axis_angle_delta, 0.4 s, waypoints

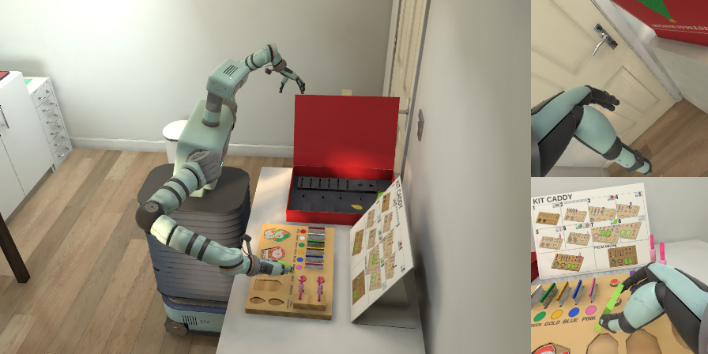R 419 -499 90, 32 71 -62, 91 -40 0, 25, tips 13 15 104, 12 68 106, 5 37 56. L 361 432 247, 0 0 -100, -100 0 0, 81, tips 13 11 103, 18 -89 104, 4 -89 105. Base. Camera 558 -1606 1266, -13 80 -59, 99 13 -4

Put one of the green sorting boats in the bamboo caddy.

right position: -0.9 -2.0 -1.8; rotation: -0.91 0.40 0.01 7.0; gripper: 1.1; thumb: 0.0 0.5 -0.1; index: 0.0 -0.5 0.0; middle: 0.0 0.0 0.1
left position: 0.0 0.0 0.0; thumb: 0.0 0.0 0.0; index: -0.1 -0.1 0.0; middle: 0.0 0.0 0.0
base: 0.0 0.0 0.0
